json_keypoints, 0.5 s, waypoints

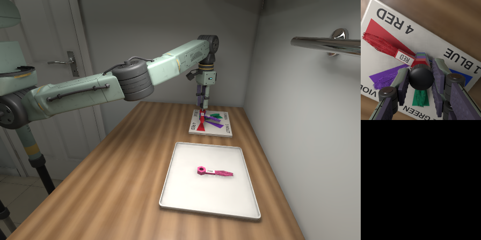R 846 164 100, 0 0 -100, -21 98 0, 28. Base. Camera 622 -564 388, 15 88 -45, 99 -16 1
{"arm": {"points": [846.1, 163.6, 219.9, 851.4, 140.0, 99.9, 841.3, 187.1, 99.9]}, "base": [0.0, 0.0, 0.000]}

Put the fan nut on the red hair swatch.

{"arm": {"points": [845.8, 163.0, 210.6, 850.6, 142.4, 90.6, 841.8, 184.2, 90.7]}, "base": [0.4, 0.0, 0.000]}
